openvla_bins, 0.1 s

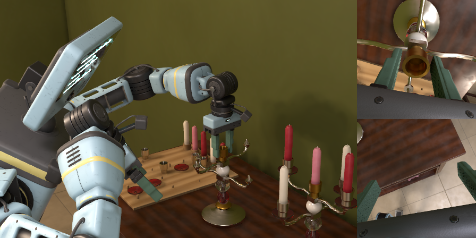R -68 142 1213, 57 67 48, 34 33 -88, 110. L 133 96 1645, 4 93 37, -80 25 -55, 41. Base. Camera 928, -4 -93 -37

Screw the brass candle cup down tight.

128 128 128 128 128 128 255 128 128 128 126 88 113 95 128 128 128
